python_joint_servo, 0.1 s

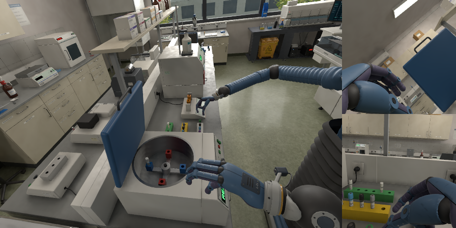R joints 62 61 -70 98 46 -23 80, 855 -330 1003, 37 62 -69, 93 -25 28, 18, tips 16 17 145, 15 64 142, 6 36 80, -9 31 70. L joints 80 71 -61 103 53 -28 35, 835 451 1348, 74 -19 -64, -62 17 -77, 57, tips 15 -6 144, 23 -77 142, 6 -77 142, -10 -78 138. Torso joints 429. Camera 828 700 1769, 20 -78 -59, -98 -16 -12
right.servo_j([1.090, 1.072, -1.218, 1.706, 0.796, -0.400, 1.397])
right.gripper.move(0.018)
right.move_thumb(0.016, 0.017, 0.145)
right.move_index(0.015, 0.064, 0.142)
right.move_middle(0.006, 0.036, 0.080)
right.move_ring(-0.009, 0.031, 0.070)
left.servo_j([1.401, 1.237, -1.063, 1.802, 0.924, -0.487, 0.619])
left.gripper.move(0.057)
left.move_thumb(0.015, -0.006, 0.144)
left.move_index(0.023, -0.077, 0.142)
left.move_middle(0.006, -0.077, 0.142)
left.move_ring(-0.010, -0.078, 0.138)
torso.move(0.429)

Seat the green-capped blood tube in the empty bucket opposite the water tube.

right.servo_j([1.054, 1.038, -1.189, 1.702, 0.732, -0.416, 1.434])
right.gripper.move(0.016)
right.move_thumb(0.014, 0.019, 0.145)
right.move_middle(0.006, 0.035, 0.079)
right.move_ring(-0.009, 0.031, 0.071)
left.gripper.move(0.056)
left.move_thumb(0.015, -0.006, 0.143)
